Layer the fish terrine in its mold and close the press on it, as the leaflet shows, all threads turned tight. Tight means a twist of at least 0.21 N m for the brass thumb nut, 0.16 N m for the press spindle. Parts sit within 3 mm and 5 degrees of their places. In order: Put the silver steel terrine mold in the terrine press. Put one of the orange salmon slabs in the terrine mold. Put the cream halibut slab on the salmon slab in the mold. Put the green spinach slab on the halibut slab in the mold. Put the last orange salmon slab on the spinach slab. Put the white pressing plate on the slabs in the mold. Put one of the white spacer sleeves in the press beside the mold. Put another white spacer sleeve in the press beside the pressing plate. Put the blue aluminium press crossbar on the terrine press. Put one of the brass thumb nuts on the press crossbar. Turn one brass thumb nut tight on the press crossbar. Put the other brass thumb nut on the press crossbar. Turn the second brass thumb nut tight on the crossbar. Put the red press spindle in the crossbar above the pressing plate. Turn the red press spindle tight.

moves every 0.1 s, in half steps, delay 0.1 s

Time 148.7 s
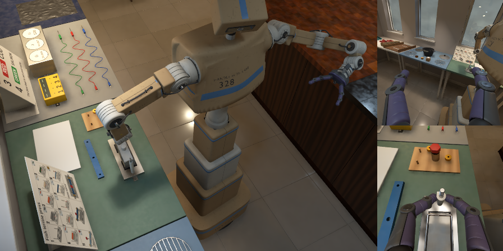C551 R418856525471574560590500544014t500486646i500517646e435751465 L662770519430514430429481568126t500575646i500426647e673766608

Rt500488500i500510500
Rt500491500i500507500
Ri500503500
hold
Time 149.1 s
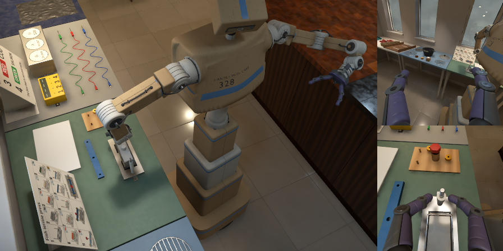C551 R418856525471574560590500544032t500476646i500524646e435751465 L662770519430514430429481568126t500575646i500426647e673766608

hold
R501482498t500495500i500504500
R502464494
R505440488
R506424490
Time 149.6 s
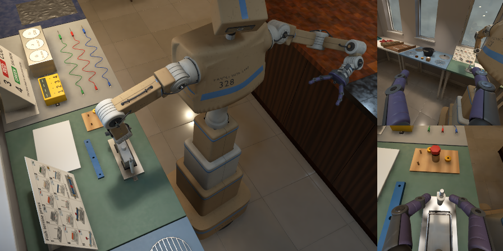C551 R419853525471574560590500544039t500472646i500527646e435748464 L662770519430514430429481568126t500575646i500426647e673766608

R496412507
R481412531
R460422558498500499500
R441436568497500497500
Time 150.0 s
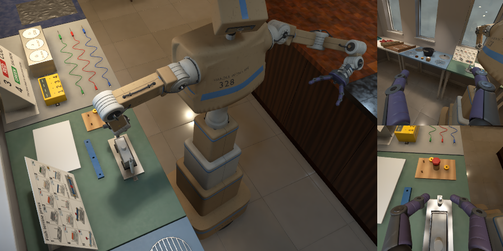C551 R418836526471574560590500544042t500470646i500529646e436733461 L662770518430514430429481568126t500575646i500426647e673766607

R414464545497500497500
R398496508495500496500
R403528469494500498500
R413548441496498499500
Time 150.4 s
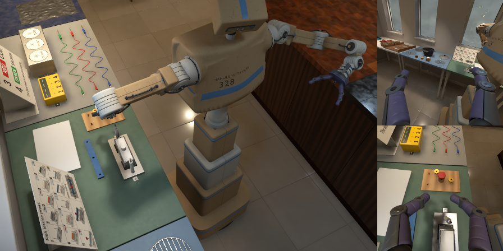C551 R403829534472576558590499544042t500470646i500529646e436731461 L662770519430514430429481568126t500575646i500426647e673766608

R435560423496498499500
R454566416
R472574413497500500500
R486580412497498500500
